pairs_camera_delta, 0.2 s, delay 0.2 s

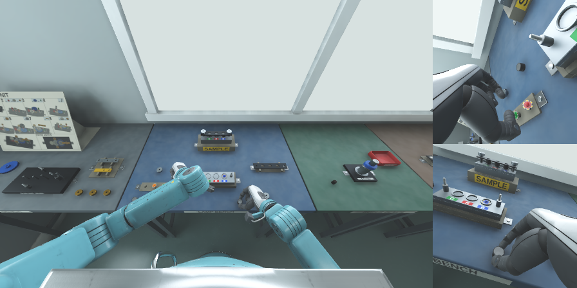R 100 231 583, -45 54 71, 15 -73 66, 7, tips 15 31 124, 15 61 125, 6 44 72. L -177 155 597, -51 64 57, 27 75 -60, 14, tips 17 -26 106, 18 -68 108, 6 -44 74. Base. Head 0 48. Camera 606, 0 -67 -74

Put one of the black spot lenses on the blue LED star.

R: position x=-11 y=-53 z=-11 rotation rx=+0.0 ry=-1.0 rz=-1.1 grip=-7 thumb thumb_x=+1 thumb_y=+9 thumb_z=-2 index index_x=+1 index_y=-8 index_z=-2 middle middle_x=+0 middle_y=+0 middle_z=-4 | L: grip=+1 thumb thumb_x=+0 thumb_y=+0 thumb_z=+0 index index_x=+0 index_y=+1 index_z=+0 middle middle_x=+0 middle_y=+0 middle_z=+0
